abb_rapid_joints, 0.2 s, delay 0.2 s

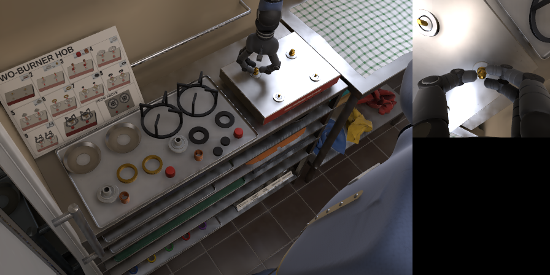R joints 89 60 -105 107 -75 -6 108, 681 -426 83, 0 0 -100, 88 47 0, 14, tips 0 -19 158, 15 17 160, -15 17 160. Torso joints 840. Base. Camera 143 457 1229, 34 -40 -85, -71 -70 4
MoveAbsJ [88.8,60.3,-104.9,107.2,-74.9,-5.5,108.0], vmax, fine, tool0;
g_MoveTo 13.5;
Set_thumb [0.0,-18.9,158.4];
Set_index [15.2,17.5,160.5];
Set_middle [-15.2,16.7,159.8];
Set_torso [839.7];
Set_base [0.0,0.0,0.0];

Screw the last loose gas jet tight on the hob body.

MoveAbsJ [92.1,60.0,-108.9,107.5,-73.4,-4.5,63.7], vmax, fine, tool0;
g_MoveTo 13.6;
Set_thumb [0.0,-18.7,158.2];
Set_index [15.2,17.4,160.5];
Set_middle [-15.2,17.0,159.5];
Set_torso [834.4];
Set_base [0.0,0.1,0.0];
